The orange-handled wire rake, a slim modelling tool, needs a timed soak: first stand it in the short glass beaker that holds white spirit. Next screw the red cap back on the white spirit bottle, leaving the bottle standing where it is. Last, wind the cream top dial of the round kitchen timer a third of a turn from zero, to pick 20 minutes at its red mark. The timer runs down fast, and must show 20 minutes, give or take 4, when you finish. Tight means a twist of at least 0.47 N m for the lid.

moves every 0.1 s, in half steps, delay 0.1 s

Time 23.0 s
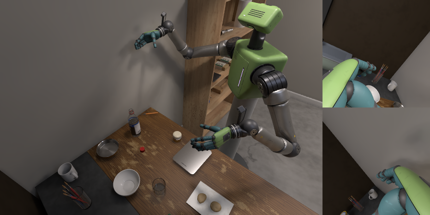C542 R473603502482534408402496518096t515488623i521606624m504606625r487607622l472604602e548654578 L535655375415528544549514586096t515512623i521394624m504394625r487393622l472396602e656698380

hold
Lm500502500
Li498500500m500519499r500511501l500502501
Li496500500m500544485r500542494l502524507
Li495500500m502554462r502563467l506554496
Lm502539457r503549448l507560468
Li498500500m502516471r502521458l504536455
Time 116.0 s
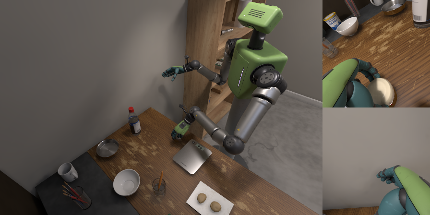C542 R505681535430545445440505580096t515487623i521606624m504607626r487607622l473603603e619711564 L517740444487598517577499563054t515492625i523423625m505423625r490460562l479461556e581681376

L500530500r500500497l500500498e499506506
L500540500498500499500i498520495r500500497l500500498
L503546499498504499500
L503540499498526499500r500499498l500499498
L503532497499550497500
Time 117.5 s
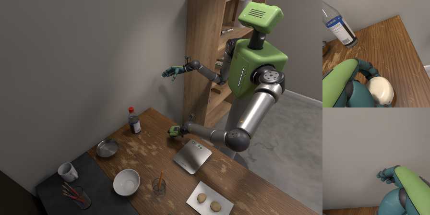C542 R506680535429545445440505580096t515487623i521606624m504607626r487607622l473603603e619711564 L517744445510598519587500451053t522495624i525427624m505427623r490457556l478458551e575655363

L503522499500526500500
L504522502500526500500
L504522502498526499500
R497502501500498500500 L499520497497522501500e434432575
L497520497499516502500e462470549
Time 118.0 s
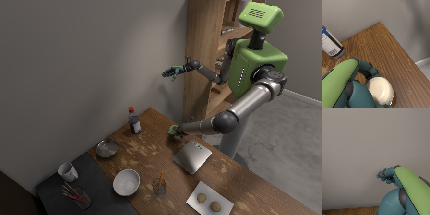C542 R506680535430545445440505580096t515487623i521606624m504607626r487607622l473603603e619711564 L517744445514598516573501432053t522495624i524428624m505427623r490457556l478458551e560637372

L500520496498516499500e484498526
L502520496498514499500
L502520496498514499500
L502520496498514499500e491508514
L502520496498514499500e496514509
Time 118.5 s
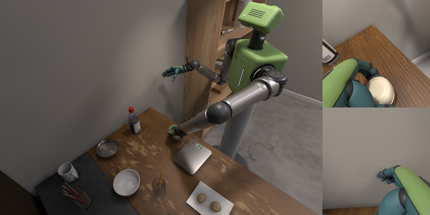C542 R505681536430544444440505580096t515487623i521606624m504607626r487607622l473603603e619710564 L517744445516598514564501423053t524496624i524428624m505428623r490457556l478458551e554630380

L502520496498514499500e497516507
L502520496500514500500
L502520496499514502500
L502520496497526501500e492516516
L499520497497546501500e487520529
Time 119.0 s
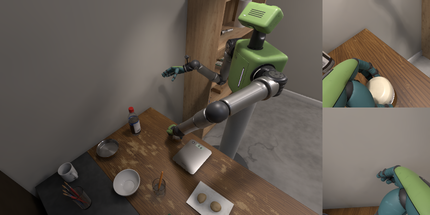C542 R506681535430544444440505580096t515487623i521606624m504607626r487607622l473603603e619710564 L517744445517598512554501416053t524495624i524428624m505428623r490457556l478458551e553630382

L499520497500560500500e485530533
L501520498500566500500e488540530
L503520499497566501500e492550527
L501520498499566502500e495556526
L500520496499552502500e495550524
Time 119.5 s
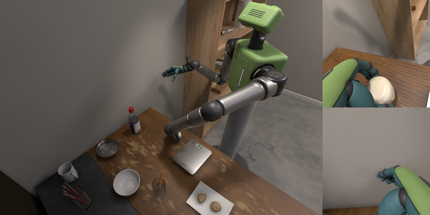C542 R506681536430544444440505580096t515487623i521606624m504607626r487607622l473603603e619710564 L517744445521598501501500400052t524495624i525427624m505428623r490457556l478458551e550635389

L503520495498526499500e498530514
hold
hold
hold
hold
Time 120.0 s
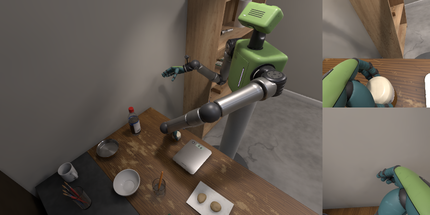C542 R505681536430544444440505580096t515487623i521606624m504607626r487607622l473603603e619710564 L517744445521598497484501401052t524495624i525427624m505427623r490457556l478458551e550640391

hold
L503508495
L503500495t497467496i498513498m500511498
R500500500 L502498496t500489500i499504499m500505499e504502491
Lt503501500i500500499m500501499e503504493
Lt503501500i500500499m500501499
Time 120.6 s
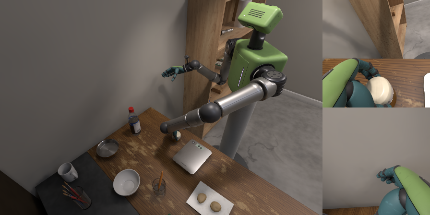C542 R505681536430545444440505580096t515487623i521606624m504607626r487607622l473603603e619710564 L517743445521598497484500401054t521495624i525426625m505426624r490457556l478458551e550640390

Lt502501500i500499500m500499500
L500500500t501501500i500498501m500498500
Lt499503500i500493501m500492501r500501501l500501501
Lt495506500i500485501m501486502r500501502l500501504
Lt493504500i499486500m501486501r500502506l500501503
